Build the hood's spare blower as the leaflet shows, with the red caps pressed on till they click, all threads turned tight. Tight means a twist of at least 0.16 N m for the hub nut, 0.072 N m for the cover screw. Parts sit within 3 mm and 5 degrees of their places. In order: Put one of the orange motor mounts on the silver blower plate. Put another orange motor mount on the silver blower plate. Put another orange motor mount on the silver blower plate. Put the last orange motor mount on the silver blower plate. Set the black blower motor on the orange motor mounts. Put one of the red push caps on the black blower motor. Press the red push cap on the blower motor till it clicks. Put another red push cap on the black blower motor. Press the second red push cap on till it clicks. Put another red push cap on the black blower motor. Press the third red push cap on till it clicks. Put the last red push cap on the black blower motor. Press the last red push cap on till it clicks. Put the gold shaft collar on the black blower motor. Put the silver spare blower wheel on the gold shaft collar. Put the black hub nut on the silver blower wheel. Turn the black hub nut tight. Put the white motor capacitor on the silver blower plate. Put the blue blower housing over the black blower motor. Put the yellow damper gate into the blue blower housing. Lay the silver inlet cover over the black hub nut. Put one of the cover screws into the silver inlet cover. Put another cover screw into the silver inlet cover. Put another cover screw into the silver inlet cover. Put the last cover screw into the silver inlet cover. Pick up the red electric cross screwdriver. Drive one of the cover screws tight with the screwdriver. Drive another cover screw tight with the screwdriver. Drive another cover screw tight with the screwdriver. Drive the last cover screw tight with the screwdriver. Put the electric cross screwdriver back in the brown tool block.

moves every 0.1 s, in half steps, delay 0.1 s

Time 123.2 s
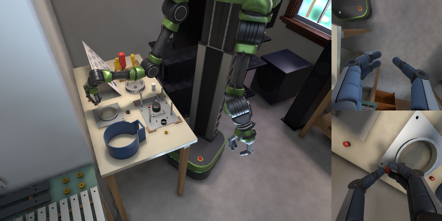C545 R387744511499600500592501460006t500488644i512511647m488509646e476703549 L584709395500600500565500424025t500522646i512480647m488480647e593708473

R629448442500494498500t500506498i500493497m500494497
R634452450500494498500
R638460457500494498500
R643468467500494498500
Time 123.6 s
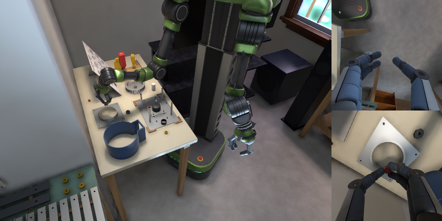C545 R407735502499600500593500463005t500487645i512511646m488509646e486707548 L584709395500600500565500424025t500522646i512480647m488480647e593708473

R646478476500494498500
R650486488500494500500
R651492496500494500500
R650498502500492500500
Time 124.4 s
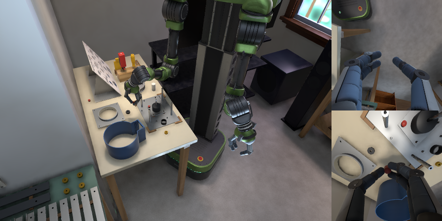C545 R454731498498600499596501471005t500487645i512511646m488509646e509714561 L584709395500600500565500424025t500522646i512480647m488480647e593708473

R624504495496490503500
R601514499
R581530501
R558550508499500496500
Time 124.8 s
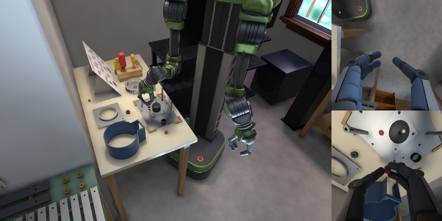C545 R473731497496600497597503475005t500487645i512511646m488509646e514714569 L584709395500600500565500424025t500522646i512480647m488480647e593708473

R542572512503502494500
R526590517505504493500
R516600516505506495500
R510588513
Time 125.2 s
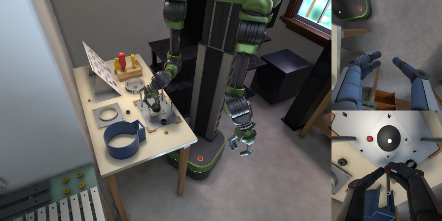C545 R479742499499600498597501474005t500487645i512511646m488509646e515714575 L584709395500600500565500424025t500522646i512480647m488480647e593708473

R505568507502502498500
R503542506
hold
Rm500496498
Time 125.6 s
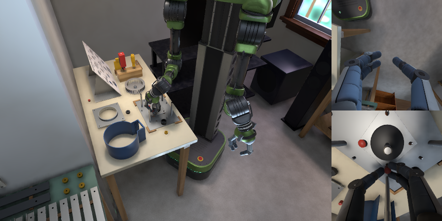C545 R480753500500600500596500473005t500487645i512511646m488509646e516714578 L584709395500600500565500424025t500522646i512480647m488480647e593708473

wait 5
R498502502
hold
hold
hold
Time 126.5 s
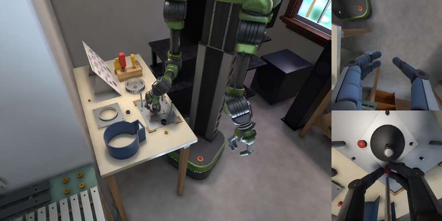C545 R480753500500600500596500473006t500487645i512511646m488509646e516714578 L584709395500600500565500424025t500522646i512480647m488480647e593708473

R500504502502500498500
R500506500501500496500
R500508500503500496500
R498508500503500496500
R498506500
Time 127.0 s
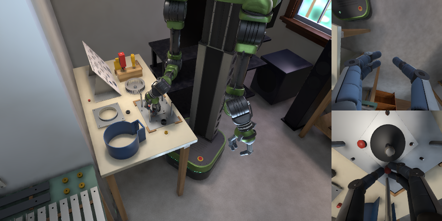C545 R480754500502600501596499473006t500487645i512511646m488509646e516714578 L584709395500600500565500424025t500522646i512480647m488480647e593708473

hold
R500504502500502498500
R500508502
R500512502
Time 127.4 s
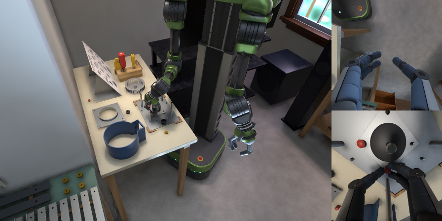C545 R480754500503600502596498473006t500487645i512511646m488509646e516714577 L584709395500600500565500424025t500522646i512480647m488480647e593708473

R500514502
R500516502
R500516502
hold
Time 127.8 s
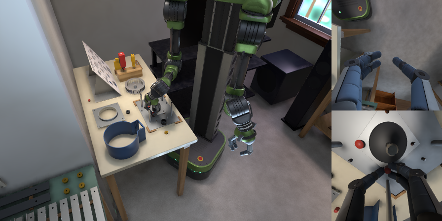C545 R480756500503600502596497472006t500487645i512511646m488509646e516714577 L584709395500600500565500424025t500522646i512480647m488480647e593708473

hold
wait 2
Rt500503499i500496499m500498500
Rt500499500i500499500m500499500
Rt500498500i500501500m500501500
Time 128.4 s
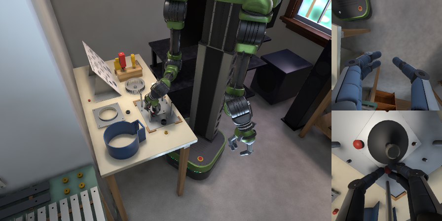C545 R480757500503600502596497472006t500487645i512511646m488509646e516714577 L584709395500600500565500424025t500522646i512480647m488480647e593708473

Rt500497500i500503500m500503500
Rt500496500i500504500m500504500
Rt500495500i500506500m500507500
Ri500506500m500507500
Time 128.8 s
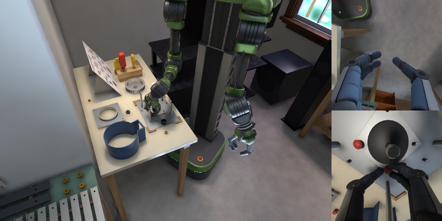C545 R480757500503600502596497472012t500484645i512514646m488512646e516714577 L584709395500600500565500424025t500522646i512480647m488480647e593708473

Ri500504500
hold
hold
R500498502
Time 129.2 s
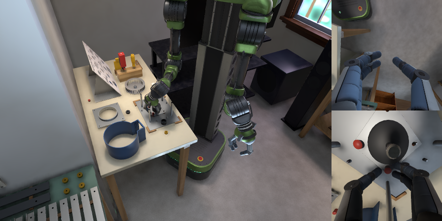C545 R480757500503600502596497472022t500480645i512519646m488519646e516714577 L584709395500600500565500424025t500522646i512480647m488480647e593708473

R500490502
R500480502
R500474502
R500478502
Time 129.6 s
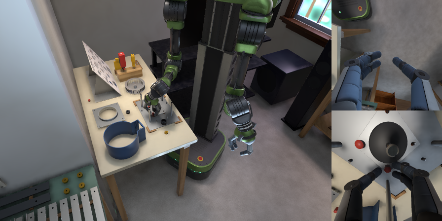C545 R480755500503600502596497472022t500480645i512519647m488519646e516714577 L584709395500600500565500424025t500522646i512480647m488480647e593708473

hold
hold
R500500502
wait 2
Rt500504500i500495500m500496500
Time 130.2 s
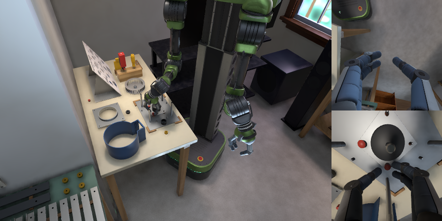C545 R480753500503600502596497472022t500480645i512519647m488519646e516714576 L584709395500600500565500424025t500522646i512480647m488480647e593708473

hold
Ri500495500
Rt500504500i500495500m500496500
Ri500495500m500496500
Rt500504501i500495500m500496501
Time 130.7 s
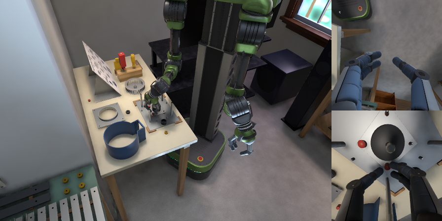C545 R480753500503600502596497472013t500485645i512514647m488515646e516714576 L584709395500600500565500424025t500522646i512480647m488480647e593708473

Rt500504501i500495500m500496501
Rt500504500i500495500m500495500
Rt500506500i500495500m500494500
Rt500502500i500499500m500499500
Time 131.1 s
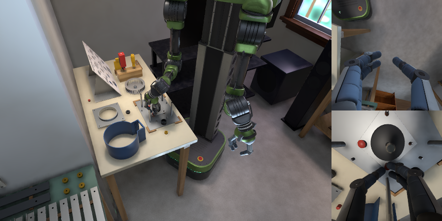C545 R480753500503600502596497472002t500489646i512508647m488510647e516714576 L584709395500600500565500424025t500522646i512480647m488480647e593708473

R502502502498500502500t500505498i500496498m500496498
R503504504497500506500t500510495i500492496m500491496
R504510503t500515492i500488494m500488494
R503520504497500506500t500511495i500491497m500491497
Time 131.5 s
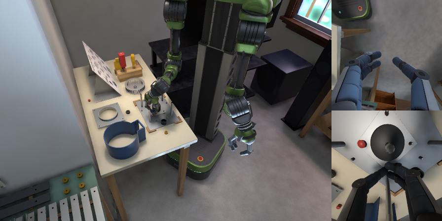C545 R480753500502600501596498472000t500495644i512504645m488505645e516714577 L584709395500600500565500424025t500522646i512480647m488480647e593708473

R502528502t500503499i500497499m500497499
R502534502t500499501i500500501m500501501
R504534501t500502500i500499500m500499500
hold
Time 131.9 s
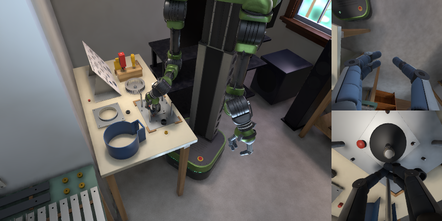C545 R480755500499600500596501472000t500495644i512501644m488502644e516714578 L584709395500600500565500424025t500522646i512480647m488480647e593708473

R502524502
R502512502
R502492502
R502464502
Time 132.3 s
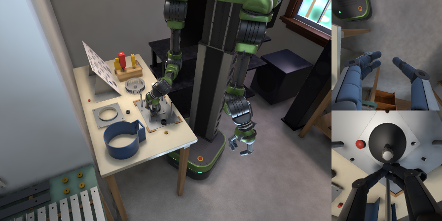C545 R480755500499600499596501472000t500494645i512500644m488501644e516714578 L584709395500600500565500424025t500522646i512480647m488480647e593708473

R502438502
R502418502t500504498i500497499m500498499
R503420504t500505498m500497499
R501434504t500506497i500495498m500496498
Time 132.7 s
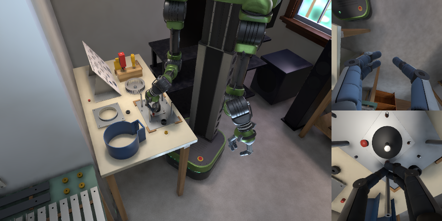C545 R480748500500600500596500472000t500495645i512503646m488504646e516714577 L584709395500600500565500424025t500522646i512480647m488480647e593708473

R501456504t500506497m500495498
Rt500507497i500494498
Rt500507496i500494497m500494497
Rt500505498i500495498m500496498
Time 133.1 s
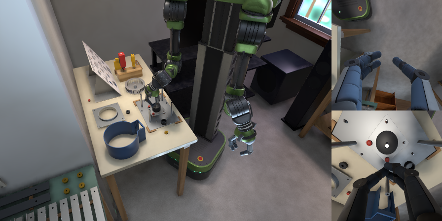C545 R480739500500600500596500472000t500496644i512503646m488503646e515714574 L584709395500600500565500424025t500522646i512480647m488480647e593708473

Rt500501500i500499500m500499500
hold
Rt500501500i500499500m500500499
Rt500501500i500499500m500499500
Ri500499499
Rm500499500
Rt500501499i500500499
hold
Ri500499499
Rt500502499i500498499m500498499
hold
R498494498498498500500t500499500i500501500m500502500
R493482493496496503500t500490501i500510501m500510501
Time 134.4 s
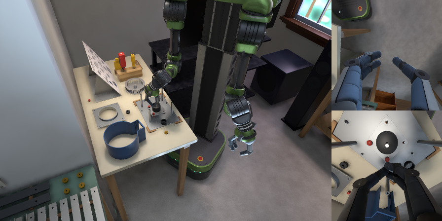C545 R480738500500600500596500472000t500495645i512504646m488504646e515714574 L584709395500600500565500424025t500522646i512480647m488480647e593708473

R488468483493492505500t500483501i500517501m500517501
R483454478491490509500t500484500i500516500m500516500
R480442474489488512500t500490500i500510500m500510500
R476430475487488512500
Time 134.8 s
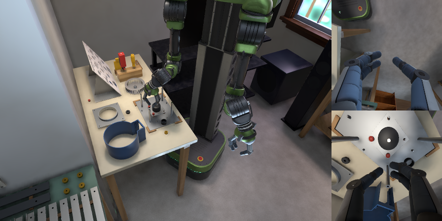C545 R479734498498600497597502475019t500481645i512517647m488517647e515714573 L584709395500600500565500424025t500522646i512480647m488480647e593708473

R466440484491494509500
R453458498495504507500
R443484512501512504500
R436504521504518499500
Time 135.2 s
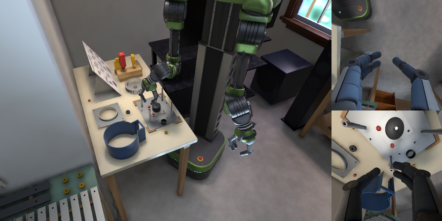C545 R474725495492599492598506479028t500477645i512521647m488522647e514714568 L584709395500600500565500424025t500522646i512480647m488480647e593708473

R431516527506522497500
R426522532505524495500
R410528538505530495500
R393534545507538495500
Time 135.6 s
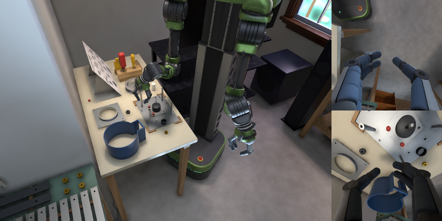C545 R463726498493600495595505469028t500477645i512521647m488522647e512714565 L584709395500600500565500424025t500522646i512480647m488480647e593708473

R377540547509542495500
R367540546509544495500
R363540545507544495500
R362538541506542497500
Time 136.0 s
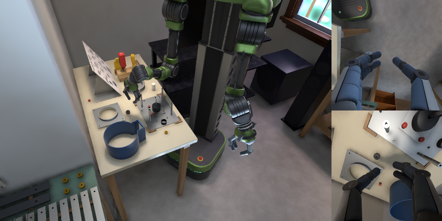C545 R446731505496600501587504450028t500477645i512521647m488522647e507713560 L584709395500600500565500424025t500522646i512480647m488480647e593708473

R362536537504540499500
R359536535504538501500
R359534531503538504500
R359534531503536504500
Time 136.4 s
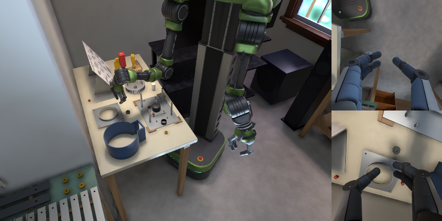C545 R424737510499600504573504432028t500477645i512521647m488522647e496711553 L584709395500600500565500424025t500522646i512480647m488480647e593708473

R359534529503536506500
R359534529503534506500
R359532531503534506500
R363530533503532506500
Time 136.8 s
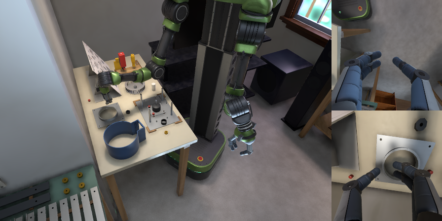C545 R401742515498600506559506419028t500477645i512521647m488522647e482705547 L584709395500600500565500424025t500522646i512480647m488480647e593708473

R374524539501528506500
R388518549501522504500
R407512559501516504500
R426506564
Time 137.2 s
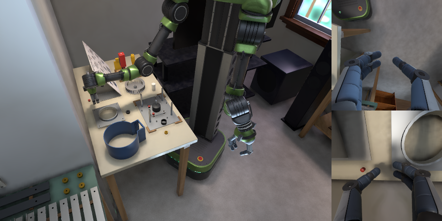C545 R381747521497600508545508411028t500477645i512521647m488522647e466696543 L584709395500600500565500424025t500522646i512480647m488480647e593708473

R440502567
R448498566
R456506562
R461518558
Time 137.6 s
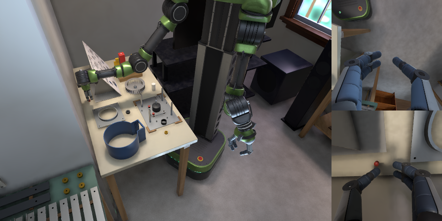C545 R369747531497600508541509409028t500477645i512521647m488522647e458691546 L584709395500600500565500424025t500522646i512480647m488480647e593708473

R472530544
R482536529
R492528513
R499518506
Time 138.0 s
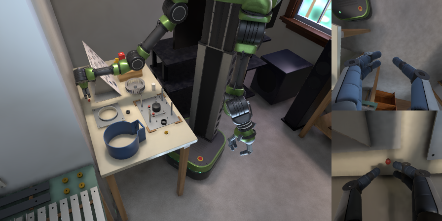C545 R364751538497600508541509409028t500477645i512521647m488522647e454688548 L584709395500600500565500424025t500522646i512480647m488480647e593708473

hold
hold
hold
hold
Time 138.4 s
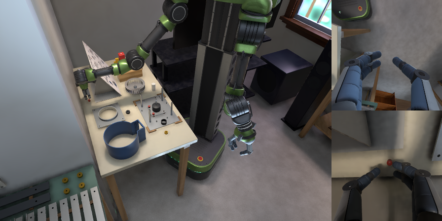C545 R363753539496600508541509409028t500477645i512521647m488522647e453688548 L584709395500600500565500424025t500522646i512480647m488480647e593708473

hold
R504500499
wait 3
R504510499
R506522499
R506538499
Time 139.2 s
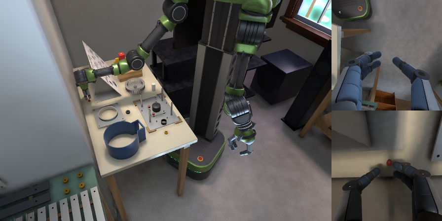C545 R364753539496600508541509409028t500477645i512521647m488522647e453688548 L584709395500600500565500424025t500522646i512480647m488480647e593708473

R506548501
R504548501
R504540501
R502524500
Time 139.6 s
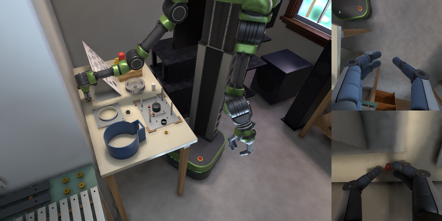C545 R364759539497600508541509409028t500477645i512521647m488522647e453688548 L584709395500600500565500424025t500522646i512480647m488480647e593708473

hold
hold
Ri500501500
hold
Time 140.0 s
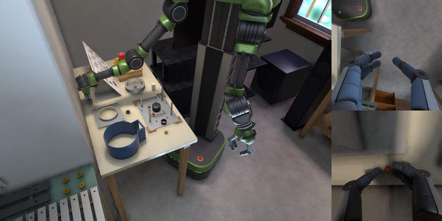C545 R364762539496600508541509409027t500477645i512521646m488521646e452687548 L584709395500600500565500424025t500522646i512480647m488480647e593708473

hold
Rt500505500i500496500m500496500
R502504502
Rt500505500m500496500
Rt500505500i500496500m500496500
Rt500505500i500496500m500496500
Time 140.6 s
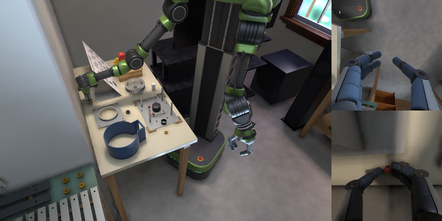C545 R364762538496600508541509409019t500482645i512518646m488518646e452687548 L584709395500600500565500424025t500522646i512480647m488480647e593708473

Rt500505500i500496500m500496500
Rt500505500i500496500m500496500
Rt500505500i500496500m500496500
Rt500499500i500496500m500501500
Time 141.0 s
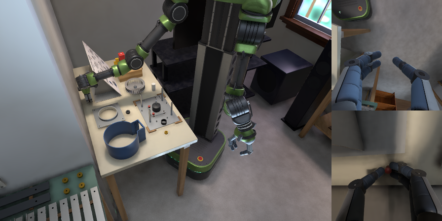C545 R364762538496600508541509409010t500487645i512514646m488514646e452687548 L584709395500600500565500424025t500522646i512480647m488480647e593708473

Rt500502499i500499500m500499500
Rt500505498i500498499m500497499
Rt500509496i500497498m500495498
Rt500509496i500495498m500494498
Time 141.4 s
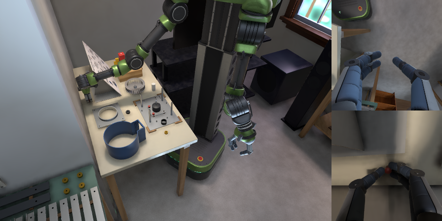C545 R364762538496600508541509409008t500488645i512512646m488513646e452687548 L584709395500600500565500424025t500522646i512480647m488480647e593708473

Rm500494498
Rt500507498
Ri500494498
hold
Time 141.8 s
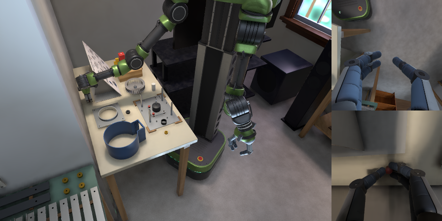C545 R364762539496600508541509409006t500490644i512512646m488513646e452687548 L584709395500600500565500424025t500522646i512480647m488480647e593708473

hold
R502490502
R502478500
R504462497
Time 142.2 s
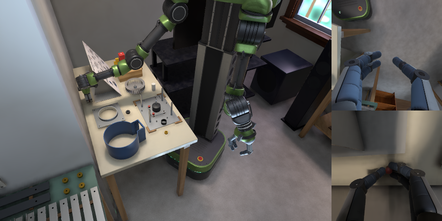C545 R365762539496600508541509409006t500490645i512512646m488513646e452687548 L584709395500600500565500424025t500522646i512480647m488480647e593708473

R507450491
R519450475
R531456460
R539466444
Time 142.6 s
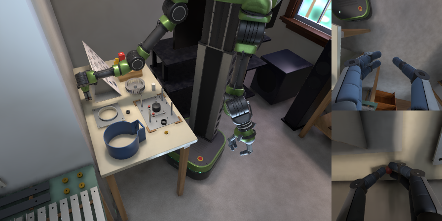C545 R365756537496600508541509409006t500490645i512512646m488513646e455689548 L584709395500600500565500424025t500522646i512480647m488480647e593708473

R544470438
R552470434
R558464438500496498500
R569448444500492498500
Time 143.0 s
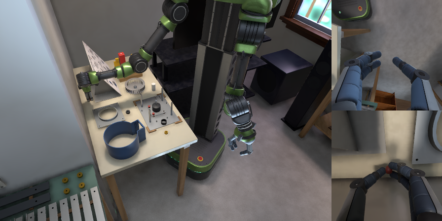C545 R371750528496600508541509409006t500490645i512512646m488513646e459692545 L584709395500600500565500424025t500522646i512480647m488480647e593708473

R579434457500486498500
R587416474498480498500
R595406489498474498500
R605406502498470498500
